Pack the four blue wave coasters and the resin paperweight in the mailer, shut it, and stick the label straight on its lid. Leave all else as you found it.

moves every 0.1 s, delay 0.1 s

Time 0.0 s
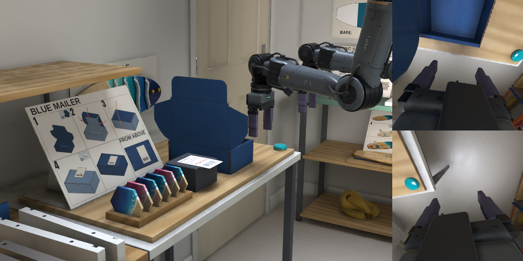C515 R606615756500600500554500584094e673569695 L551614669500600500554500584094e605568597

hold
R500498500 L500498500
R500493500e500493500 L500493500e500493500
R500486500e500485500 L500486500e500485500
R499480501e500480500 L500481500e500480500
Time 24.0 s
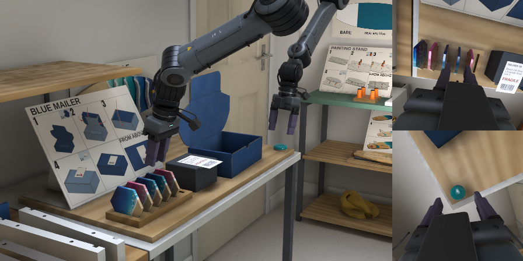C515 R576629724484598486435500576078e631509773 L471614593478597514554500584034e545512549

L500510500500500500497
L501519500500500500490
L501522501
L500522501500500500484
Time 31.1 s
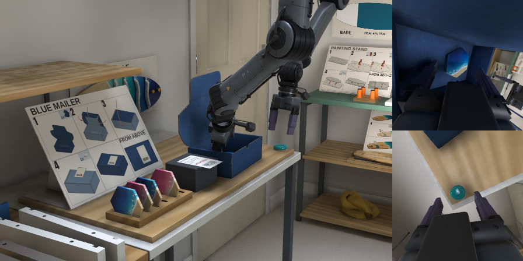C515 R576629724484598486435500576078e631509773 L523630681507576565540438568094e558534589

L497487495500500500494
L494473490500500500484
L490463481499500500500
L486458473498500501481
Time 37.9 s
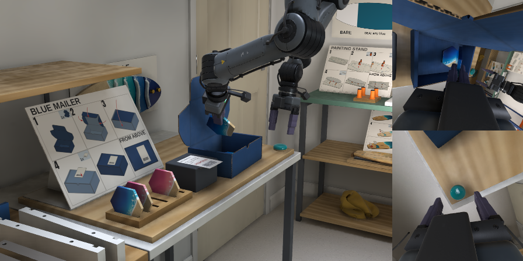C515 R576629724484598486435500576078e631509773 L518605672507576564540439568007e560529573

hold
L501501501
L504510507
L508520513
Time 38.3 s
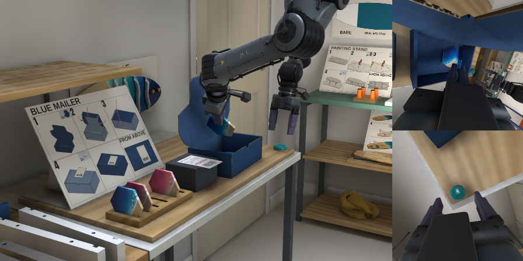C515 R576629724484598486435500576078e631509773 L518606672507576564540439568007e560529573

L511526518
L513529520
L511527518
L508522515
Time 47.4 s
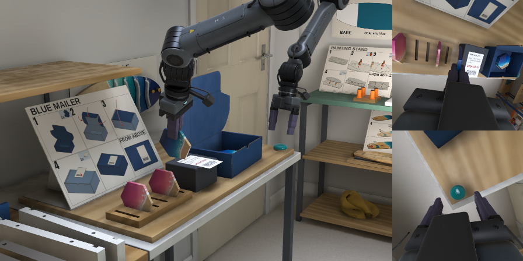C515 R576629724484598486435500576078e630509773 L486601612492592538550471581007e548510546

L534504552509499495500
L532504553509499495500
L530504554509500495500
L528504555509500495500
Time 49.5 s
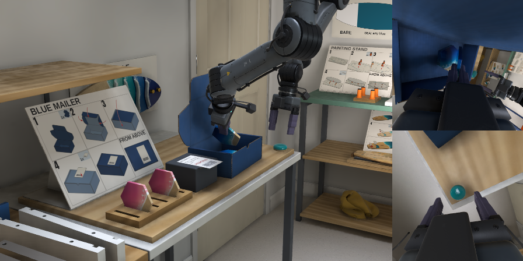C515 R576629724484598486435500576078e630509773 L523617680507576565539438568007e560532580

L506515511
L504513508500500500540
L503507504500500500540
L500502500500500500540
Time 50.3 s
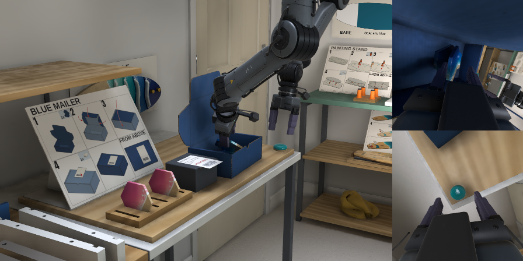C515 R576629724484598486435500576078e630509773 L526624685507576565539438568047e560533587

L499500500500500500540
L500500500500500500531
hold
hold
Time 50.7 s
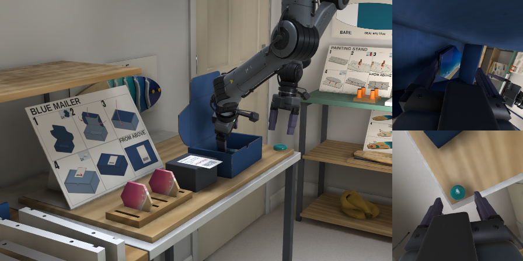C515 R576629724484598486435500576078e630509773 L526624685507576565539438568094e560533587

hold
L499501499
L498506497
L496511494
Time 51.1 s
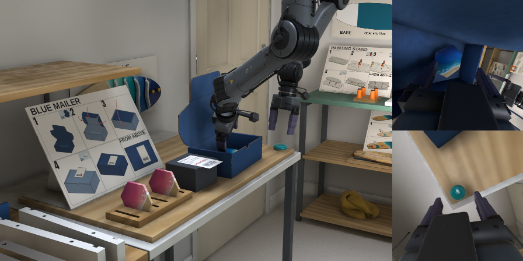C515 R576629724484598486435500576078e630509773 L525624685507576564539438568094e560533587

L494507491
L493501488
L496499491
L499500497
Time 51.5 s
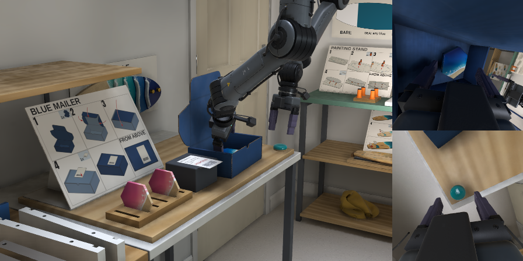C515 R576629724484598486435500576078e631509773 L523626680507576564539438568094e558533587

hold
hold
L497488494500500500493
L494475488500500500483
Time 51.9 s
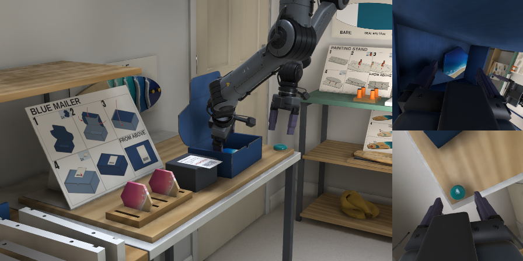C515 R576629724484598486435500576078e631509773 L523626680507576565539438568094e558533586

L489466478500502501500
L485462470501505503481
L481468460503511507500
L479477452505516510500
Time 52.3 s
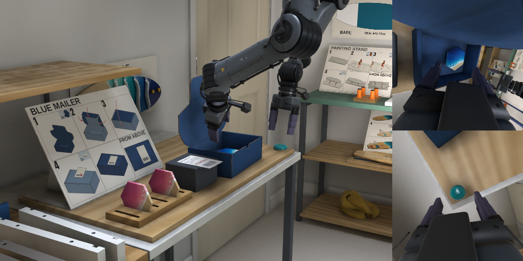C515 R576629724484598486435500576078e630509773 L517611669508576565545439565075e559529574

L477483448506519511500
L477486448506520512497
L477488454506522514500
L477490462507524515494
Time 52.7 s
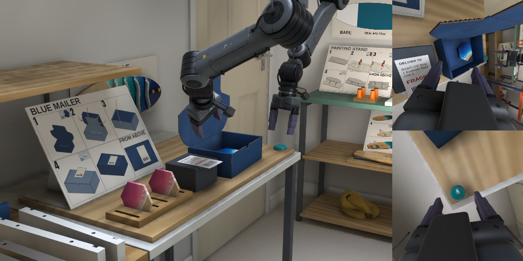C515 R576629724484598486435500576078e631509773 L507603646514572568572446543072e550520558

L477492478507525515500
L477494492507524515492
L478496504507524515500
L479497510506525515491
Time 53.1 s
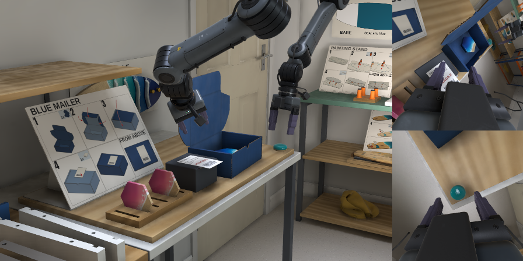C515 R576629724484598486435500576078e631509773 L497600638523569569593463506058e537515556

L479498515506525516500
L480498516507524516494
L483499515506522514500
L485499513504518511497
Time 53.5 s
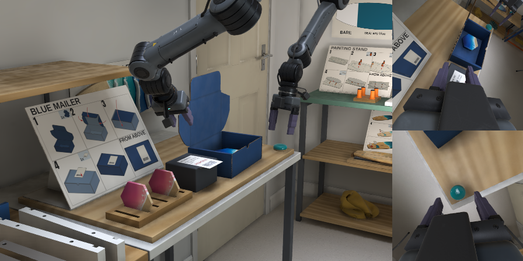C515 R576629724484598486435500576078e631509773 L488599644532568566594487468043e522513566

L488499510503513508500
L493499506502509506500
L497500503501504503500
hold
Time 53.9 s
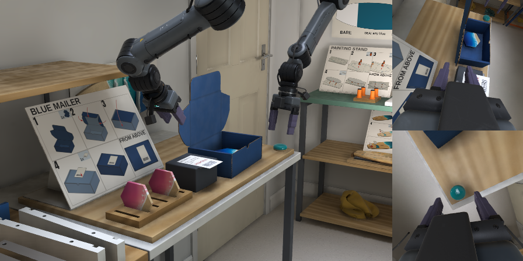C515 R576629724484598486435500576078e631509773 L484599648536570562587500451040e513511574

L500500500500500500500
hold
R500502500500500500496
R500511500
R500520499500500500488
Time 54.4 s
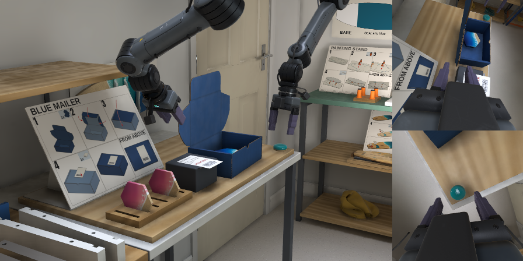C515 R576629724484598486435500576078e630509773 L484599648536570562587500450040e513511574

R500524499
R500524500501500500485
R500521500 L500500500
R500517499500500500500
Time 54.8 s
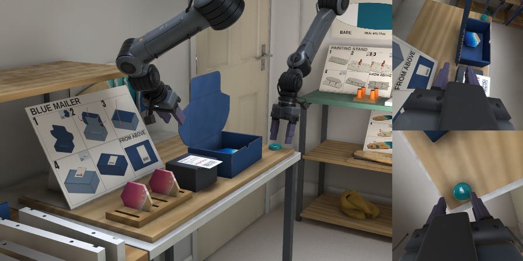C515 R576639724484598487435500576060e628514767 L484599648536570562587500450040e513511574

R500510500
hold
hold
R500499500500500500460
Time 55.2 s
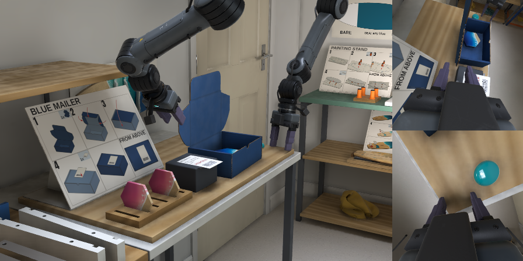C515 R576644724484598487435500576060e626517764 L484599648536570562587500450040e513511574

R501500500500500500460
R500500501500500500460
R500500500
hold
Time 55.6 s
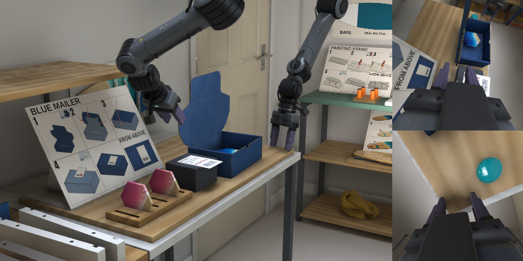C515 R576644724484598487435500576060e627517765 L484599648536570562587500450040e513511574

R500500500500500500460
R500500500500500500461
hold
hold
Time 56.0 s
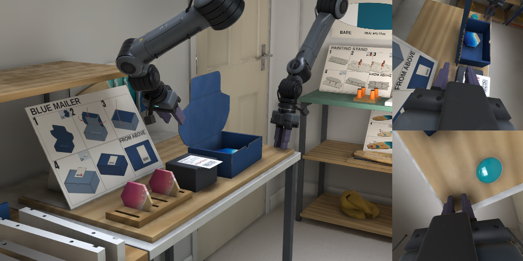C515 R576644724484598487435500576020e626517765 L484599648536570562587500450040e513511574

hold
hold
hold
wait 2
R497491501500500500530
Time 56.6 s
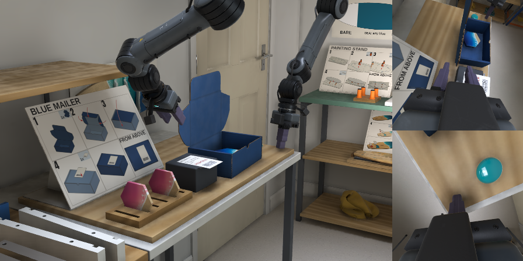C515 R576644724484598487435500576000e626517765 L484599648536570562587500450040e513511574

R494483502500500500540
R493481503500500500540
R491481502500500500540
R486481504500500500540
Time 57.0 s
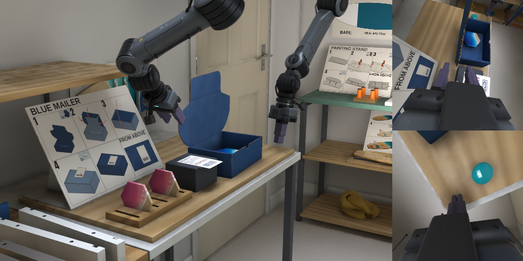C515 R573638725484598487435500576009e627514768 L484599648536570562587500450040e513511574

R479483506500500500540
R470487508500500500540
R465492510
R468495509
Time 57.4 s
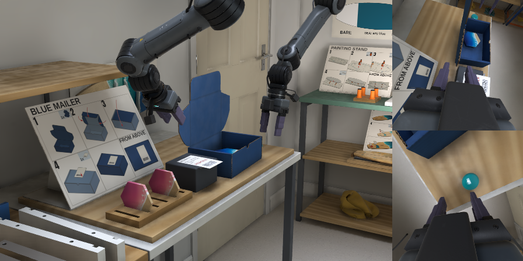C515 R564630727484598487435500576067e625513771 L484599648536570562587500450040e513511574

R477496507
R489498503
hold
hold
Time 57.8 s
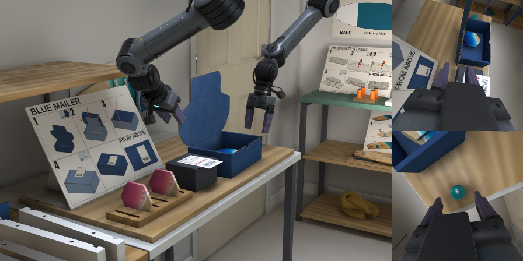C515 R554629730484598487435500576078e620515771 L484599648536570562587500450040e513511574

hold
R500511500500500500496
R500521500500500500488
R500525499
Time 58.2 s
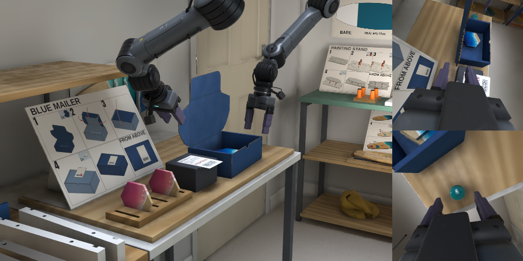C515 R554632730484598487435500576078e619517769 L484599648536570562587500450040e513511574

R500524499499500500482
R500521500
R500517501
R501510500
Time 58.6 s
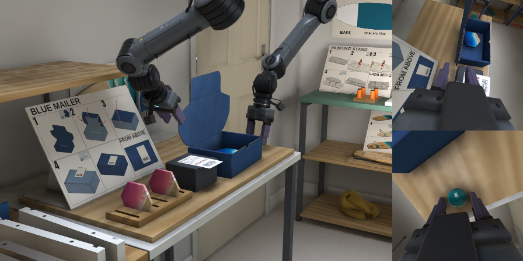C515 R554641730484598486435500576060e616520765 L484599648536570562587500450040e513511574

hold
hold
R500500500501500500460
R500500500501500500460
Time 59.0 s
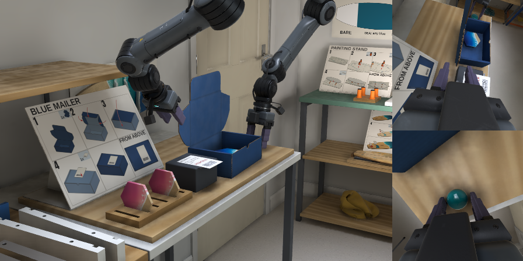C515 R554644730484598486435500576060e615522764 L484599648536570562587500450040e513511574

R500500499500500500460
R500500500
hold
R500500500500500500460
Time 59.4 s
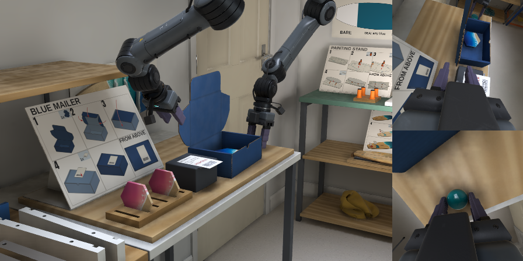C515 R554644730484598487435500576050e615522764 L484599648536570562587500450040e513511574

R500500500500500500490
R500500500500500500490
R500500500500500500490
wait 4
R501487500
R501473499500501500500
R502460499
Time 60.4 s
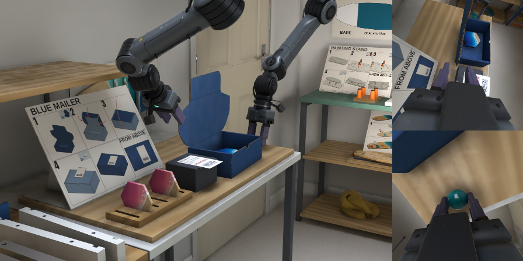C515 R554640730484598487436500577049e616521765 L484599648536570562587500450040e513511574

R501452495500501500500
R494453485500502500500
R485460472499502500500
R477476460499502500500
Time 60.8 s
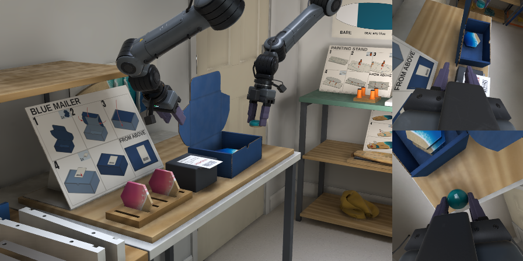C515 R553620725484598487437500578049e622514772 L484599648536569562587500450040e513511574

R472490454e481524475
R469498450500501500500e475527469
R469500450500502500500e474525465
R470501451
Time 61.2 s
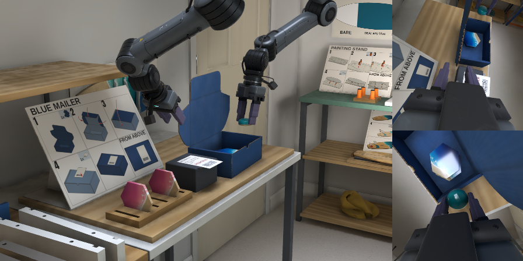C515 R540616705483598487439500580049e615522762 L484599648536570562587500450040e513511574

R471501451500501500500
R470500451500501500500
R471500451500501500500
R473501455500501500500
